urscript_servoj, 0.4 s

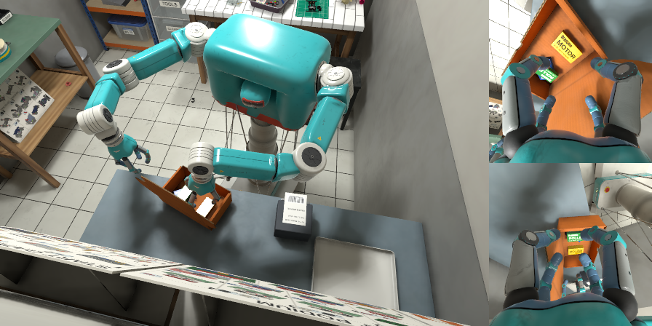R joints 80 44 -49 72 93 -103 -87, 550 -203 971, -8 21 -97, -64 73 21, 43, tips 0 -28 124, 28 0 123, 0 28 124, -27 0 124. L joints 84 24 -56 73 79 -95 -30, 533 32 930, 5 -13 -99, 4 99 -13, 75, tips 0 44 123, 44 0 123, 0 -44 123, -44 0 123. Torso joints 376. Base. Camera 821 360 1747, -47 -27 -84, -48 88 -2
servoj([1.3889, 0.7749, -0.8523, 1.2497, 1.6150, -1.7934, -1.5204]) # right
rq_move(169) # right
set_thumb([0.000, -0.028, 0.124]) # right
set_index([0.028, 0.000, 0.123]) # right
set_middle([0.000, 0.028, 0.124]) # right
set_ring([-0.027, 0.000, 0.124]) # right
servoj([1.4654, 0.4200, -0.9703, 1.2711, 1.3850, -1.6613, -0.5234]) # left
rq_move(104) # left
set_thumb([0.000, 0.044, 0.123]) # left
set_index([0.044, 0.000, 0.123]) # left
set_middle([0.000, -0.044, 0.123]) # left
set_ring([-0.044, 0.000, 0.123]) # left
set_torso([0.376])
set_base([0.000, 0.000, 0.0000])

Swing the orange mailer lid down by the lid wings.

servoj([1.4375, 0.7150, -0.8688, 1.1192, 1.5937, -1.7958, -1.5780]) # right
set_index([0.027, 0.000, 0.123]) # right
servoj([1.4600, 0.5760, -0.9050, 1.1828, 1.5548, -1.7315, -1.3091]) # left
rq_move(103) # left
set_thumb([0.000, 0.045, 0.123]) # left
set_index([0.045, 0.000, 0.123]) # left
set_middle([0.000, -0.045, 0.123]) # left
set_base([0.000, 0.000, 0.0002])
